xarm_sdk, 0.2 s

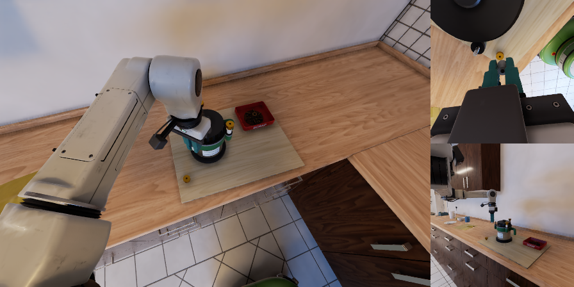R 755 179 195, 0 0 -100, -67 -74 0, 14. Base. Head -14 59. Camera 508 178 600, 50 -13 -86, -25 -97 0
arm.set_servo_cartesian([754.6, 179.5, 195.1, 179.9, -0.2, -42.0])
arm.set_gripper_position(125)
base.move(0.0, 0.0, 0.0)
head.move(-14.3, 58.8)

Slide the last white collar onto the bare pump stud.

arm.set_servo_cartesian([790.4, 190.1, 206.7, 179.9, -0.2, -55.0])
arm.set_gripper_position(2)
head.move(-14.2, 58.7)
